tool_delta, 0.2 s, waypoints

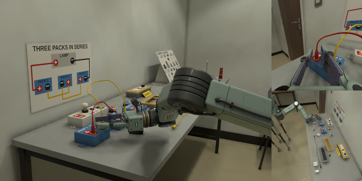R -119 312 864, -97 5 -23, -23 -2 97, 25. Base. Camera 388, 0 21 98, 100 -2 0

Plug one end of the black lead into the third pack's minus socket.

R546491479488489502500 B500500500
